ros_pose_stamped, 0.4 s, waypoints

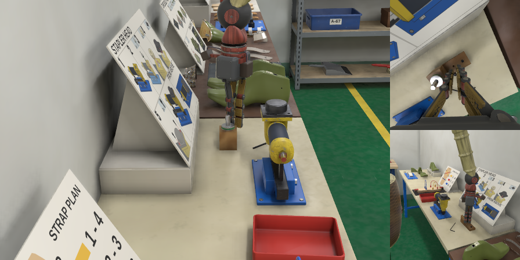R 592 -84 853, 2 0 -100, -47 -88 -1, 7. Base. Camera 583 1171 1355, 8 -92 -39, -100 -7 -3
pose: {position: {x: 0.5921, y: -0.0843, z: 0.8526}, orientation: {x: -0.970, y: 0.244, z: -0.009, w: 0.001}}
gripper: {position: 0.0070}
base: {forward: 0.0000, left: 0.0000, turn_left: 0.000}

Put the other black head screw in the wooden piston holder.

pose: {position: {x: 0.6103, y: -0.0894, z: 0.8479}, orientation: {x: -0.970, y: 0.244, z: -0.009, w: 0.001}}
gripper: {position: 0.0002}
base: {forward: 0.0000, left: 0.0001, turn_left: 0.000}
